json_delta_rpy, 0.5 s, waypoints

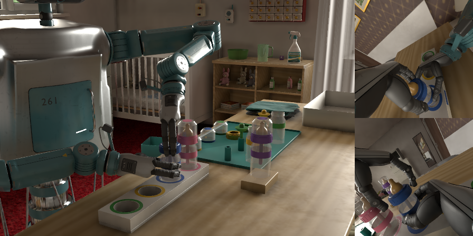R 449 138 876, 6 96 -26, 100 -6 0, 48, tips 16 15 124, 21 78 125, 4 78 125. L 447 140 928, -1 1 -100, -75 66 1, 69, tips 15 -5 124, 21 -89 126, 4 -88 126. Base. Camera 1260 -578 1291, -71 66 -25, 68 73 -1

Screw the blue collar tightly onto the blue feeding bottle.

{"right": {"position": {"x": 0.1, "y": -0.1, "z": -0.2}, "rotation": {"roll": 0.0, "pitch": 0.1, "yaw": 0.0}, "grip": 0.34, "thumb": {"thumb_x": 4.2, "thumb_y": 45.0, "thumb_z": -16.9}, "index": {"index_x": 0.2, "index_y": -31.2, "index_z": -8.4}, "middle": {"middle_x": 0.7, "middle_y": -17.0, "middle_z": -4.4}}, "left": {"position": {"x": 4.2, "y": 1.0, "z": 1.7}, "rotation": {"roll": -0.4, "pitch": -0.3, "yaw": 55.2}, "grip": 0.72, "thumb": {"thumb_x": -0.3, "thumb_y": 0.1, "thumb_z": 0.0}, "index": {"index_x": -0.1, "index_y": -0.6, "index_z": -0.1}, "middle": {"middle_x": 0.0, "middle_y": -0.2, "middle_z": 0.0}}}
